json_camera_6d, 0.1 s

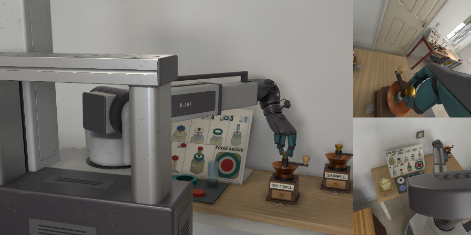R 375 120 1505, 1 98 21, 38 19 -90, 20, tips 14 29 122, 24 64 123, 6 65 123, -8 28 66, -17 30 57. Base. Camera 594, 0 -98 -21
{"arm": {"position": [0.375, 0.120, 1.505], "rotation": [0.923, -0.084, 0.374, 0.384, 0.189, -0.904], "gripper": 0.020, "thumb": [0.014, 0.029, 0.122], "index": [0.024, 0.064, 0.123], "middle": [0.006, 0.065, 0.123], "ring": [-0.008, 0.028, 0.066], "little": [-0.017, 0.030, 0.057]}, "base": [0.000, 0.000, 0.000]}

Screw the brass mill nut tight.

{"arm": {"position": [0.375, 0.120, 1.504], "rotation": [0.941, -0.071, 0.331, 0.338, 0.191, -0.921], "gripper": 0.021, "thumb": [0.014, 0.028, 0.122], "index": [0.023, 0.064, 0.123], "middle": [0.007, 0.065, 0.123], "ring": [-0.008, 0.028, 0.067], "little": [-0.016, 0.030, 0.057]}, "base": [0.000, 0.000, 0.000]}
